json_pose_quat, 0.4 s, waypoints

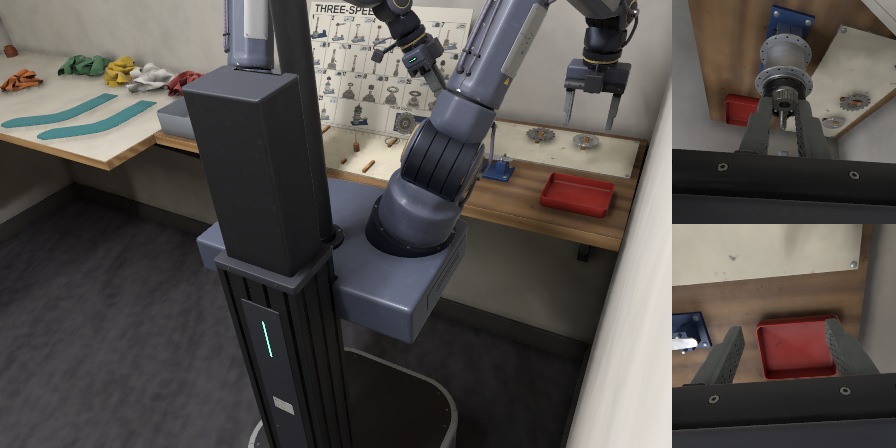R 474 -368 980, 0 0 -100, 0 -100 0, 72. L 411 -66 1028, 9 -49 -87, 98 17 0, 21. Base. Camera -661 -476 1501, 67 46 -58, 51 -86 -9
{"right": {"position": [0.474, -0.368, 0.980], "rotation": [0.001, -1.000, 0.000, 0.000], "gripper": 0.072}, "left": {"position": [0.411, -0.066, 1.028], "rotation": [0.199, 0.622, 0.739, -0.166], "gripper": 0.021}, "base": [0.000, 0.000, 0.000]}

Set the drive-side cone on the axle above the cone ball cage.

{"left": {"position": [0.419, -0.098, 1.062], "gripper": 0.000}}
